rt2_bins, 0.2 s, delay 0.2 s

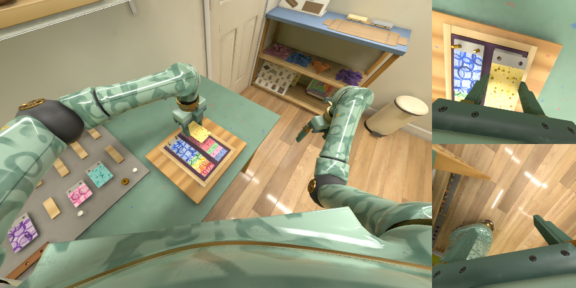R 439 -457 15, 0 0 -100, 0 -100 0, 110. L 490 41 87, 0 1 -100, 71 -71 -1, 57. Base. Camera 144 -8 533, 51 -6 -86, -11 -99 0

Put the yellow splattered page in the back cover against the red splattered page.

0 128 128 128 128 128 128 0 128 128 128 128 128 128 146 128 128 128
